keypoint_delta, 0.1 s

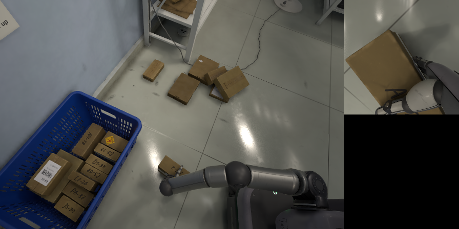R 128 972 155, 44 43 79, -20 90 -39, 81, tips 19 4 106, 22 122 80, -1 129 86, -15 123 81. Base. Camera 1104, 9 89 45, 100 -10 0

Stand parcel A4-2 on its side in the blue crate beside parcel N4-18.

R501486501499511499495507493t497492497i497499500m503491501r503496501 B500500500
